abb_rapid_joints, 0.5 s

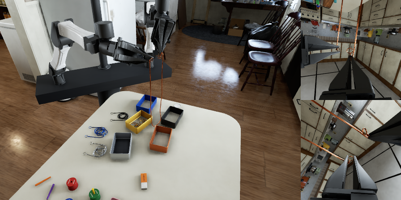R joints 28 37 60 -12 90 61, 642 46 396, 89 45 8, -28 40 88, 13. L joints 17 21 64 16 86 12, 609 106 401, 91 -36 -19, 32 92 -22, 2. Camera 1220 -210 679, -74 33 -59, 40 92 2
T_ROB_R: MoveAbsJ [27.6,37.4,59.7,-11.5,90.5,61.3], vmax, fine, tool0;
T_ROB_R: g_MoveTo 13.2;
T_ROB_L: MoveAbsJ [17.3,20.6,64.1,16.3,85.8,12.2], vmax, fine, tool0;
T_ROB_L: g_MoveTo 2.4;

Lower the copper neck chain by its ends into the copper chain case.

T_ROB_R: MoveAbsJ [27.0,51.7,49.7,-28.3,92.4,69.4], vmax, fine, tool0;
T_ROB_R: g_MoveTo 3.2;
T_ROB_L: MoveAbsJ [15.5,27.9,57.7,11.2,84.6,5.4], vmax, fine, tool0;
T_ROB_L: g_MoveTo 0.0;
